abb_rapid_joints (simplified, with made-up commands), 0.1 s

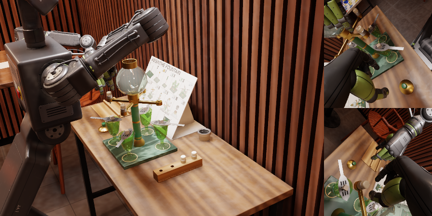R joints 117 9 -108 122 74 -36 34, 299 120 286, 20 -1 -98, 1 100 -1, 13, tips 15 27 125, 15 66 126, 6 44 74, -10 41 66, -21 39 60. L joints 89 89 -100 125 117 -62 -65, 298 278 214, 0 0 -100, 0 100 0, 30, tips 15 -16 125, 15 -78 126, 7 -44 74, -10 -40 66, -21 -39 60. Torso joints 441. Base. Camera -186 -1270 858, 42 80 -43, 87 -49 -7
T_ROB_R: MoveAbsJ [116.9,9.0,-107.8,122.4,73.8,-36.4,34.2], v10, fine, tool0;
T_ROB_R: g_MoveTo 12.7;
T_ROB_R: Set_thumb [15.4,27.1,124.6];
T_ROB_R: Set_index [15.1,65.7,125.5];
T_ROB_R: Set_middle [5.9,43.9,73.9];
T_ROB_R: Set_ring [-9.8,40.6,65.9];
T_ROB_R: Set_little [-21.4,38.8,59.8];
T_ROB_L: MoveAbsJ [89.1,88.7,-99.5,124.6,117.5,-61.9,-64.6], v10, fine, tool0;
T_ROB_L: g_MoveTo 29.9;
T_ROB_L: Set_thumb [14.8,-15.9,124.7];
T_ROB_L: Set_index [14.9,-77.9,125.6];
T_ROB_L: Set_middle [6.6,-43.8,74.0];
T_ROB_L: Set_ring [-9.5,-40.1,65.8];
T_ROB_L: Set_little [-21.3,-39.2,59.6];
Set_torso [441.1];
Set_base [0.0,0.0,0.0];

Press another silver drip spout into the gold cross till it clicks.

T_ROB_R: MoveAbsJ [118.4,10.6,-106.8,124.1,76.9,-36.4,32.5], v80, fine, tool0;
T_ROB_R: g_MoveTo 27.7;
T_ROB_R: Set_thumb [15.4,15.1,124.6];
T_ROB_R: Set_index [15.1,78.7,125.5];
T_ROB_R: Set_middle [5.7,43.8,73.9];
T_ROB_R: Set_ring [-9.8,40.6,66.1];
T_ROB_R: Set_little [-21.1,38.7,59.7];
T_ROB_L: MoveAbsJ [89.2,88.8,-99.5,124.7,117.4,-61.9,-64.5], v10, fine, tool0;
T_ROB_L: Set_thumb [14.9,-15.7,124.7];
T_ROB_L: Set_index [15.0,-77.9,125.6];
T_ROB_L: Set_middle [6.6,-43.8,74.1];
T_ROB_L: Set_ring [-9.6,-40.1,65.4];
T_ROB_L: Set_little [-20.7,-39.1,58.9];
